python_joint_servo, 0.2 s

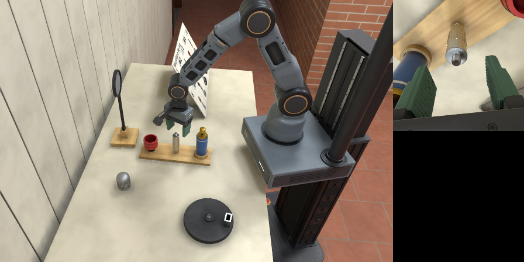R joints 13 25 119 0 35 -60, 441 -90 947, 0 0 -100, 72 -70 0, 60. Torso joints 556. Base. Camera 596 815 1753, -18 -73 -66, -98 21 4
arm.servo_j([0.234, 0.438, 2.082, 0.008, 0.619, -1.041])
arm.gripper.move(0.060)
torso.move(0.556)
base.move(0.000, 0.000, 0.000)

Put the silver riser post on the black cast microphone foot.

arm.servo_j([0.207, 0.504, 2.059, 0.011, 0.574, -1.016])
